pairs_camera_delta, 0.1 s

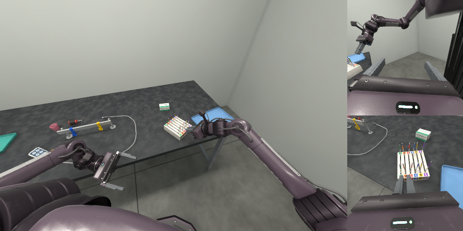R 88 82 676, -57 12 81, 66 -51 55, 7. L -193 242 492, 97 21 -12, -24 81 -54, 110. Camera 632, 0 -73 -68

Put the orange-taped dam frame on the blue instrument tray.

R: position x=-11 y=+13 z=+23 rotation rx=+0.1 ry=+0.1 rz=+0.0 grip=+1 | L: position x=+0 y=+0 z=+0 rotation rx=+0.1 ry=+0.0 rz=+0.0
